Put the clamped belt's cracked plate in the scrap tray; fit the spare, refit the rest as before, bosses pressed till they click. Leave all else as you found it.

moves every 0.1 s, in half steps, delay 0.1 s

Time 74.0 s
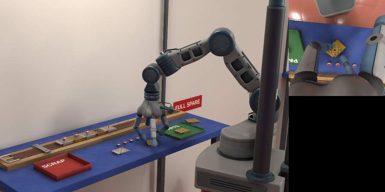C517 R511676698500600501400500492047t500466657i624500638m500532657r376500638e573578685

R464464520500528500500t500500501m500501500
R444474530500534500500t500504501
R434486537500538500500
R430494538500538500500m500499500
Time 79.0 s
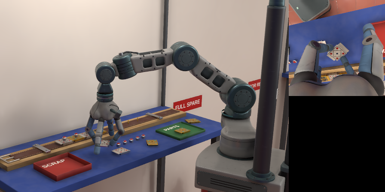C517 R468671663500600500401500516037t500473656i602500654m500529657r403500656e538591676

R499534490500492500500
R499524496i498500501
R500514500
R500508500
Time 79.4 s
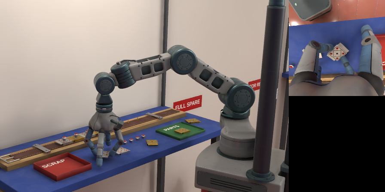C517 R468678658500600500400500509037t500473656i599500655m500529657r403500656e536593673

R500504500
R500502500
hold
hold
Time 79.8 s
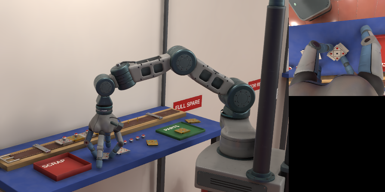C517 R468680658500600500400500509037t500473656i598500656m500529657r403500656e536594673

R500502500
R500504500
R500504500
hold
hold
